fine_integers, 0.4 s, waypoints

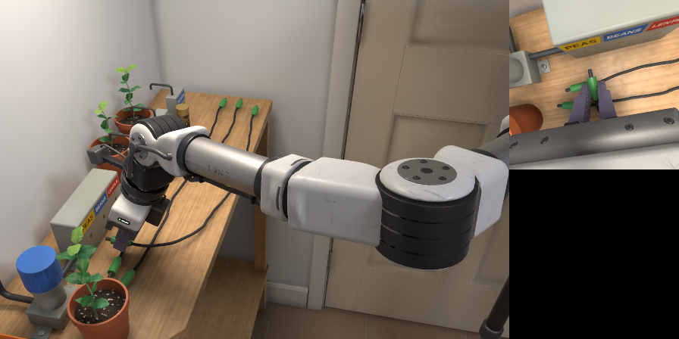R 879 126 44, 39 0 -92, -3 -100 -1, 13. Camera 563 657 626, 14 -78 -60, -98 -18 0
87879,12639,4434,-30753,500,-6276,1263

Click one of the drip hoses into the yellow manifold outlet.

88804,12607,4715,-30838,523,-5574,0
